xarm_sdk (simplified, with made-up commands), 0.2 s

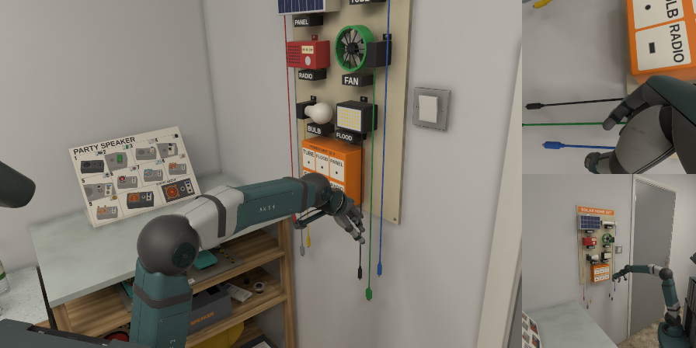R 570 -312 925, 10 -53 -84, 100 5 8, 20, tips 15 22 124, 16 71 125, 6 44 75. Base. Camera -365 -377 1454, 88 30 -36, 30 -95 -7
arm.set_servo_cartesian([570.4, -312.0, 924.8, 174.4, 32.3, 89.9])
arm.set_gripper_position(179)
arm.move_thumb(15.0, 22.3, 124.3)
arm.move_index(15.7, 71.2, 125.4)
arm.move_middle(6.2, 43.7, 74.5)
base.move(0.0, 0.0, 0.0)

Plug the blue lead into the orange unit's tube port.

arm.set_servo_cartesian([579.1, -325.1, 892.5, 178.0, 37.1, 95.9])
arm.set_gripper_position(176)
arm.move_thumb(15.2, 22.0, 124.5)
arm.move_index(15.6, 71.2, 125.4)
arm.move_middle(6.1, 43.8, 74.9)
base.move(-0.2, 0.0, 0.0)
